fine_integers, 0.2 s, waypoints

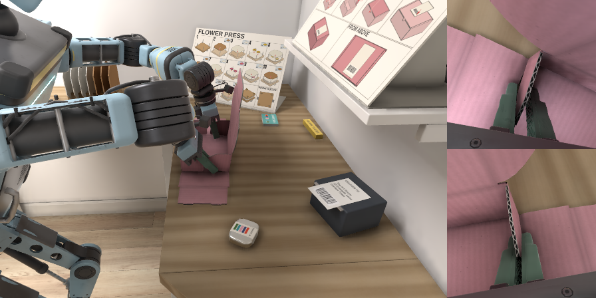R 526 35 18, 62 -11 -78, -16 -99 1, 3. L 569 232 18, 24 1 -97, 0 -100 -1, 13. Base. Camera 401 -663 517, 18 83 -53, 98 -21 2
52560,3461,1835,28964,-2337,10214,344,56945,23192,1765,-31054,0,-3850,1297,0,0,0

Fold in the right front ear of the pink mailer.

53000,3087,544,28970,-2141,10401,478,57111,23405,6575,-31167,89,-3737,1300,11,-2,2
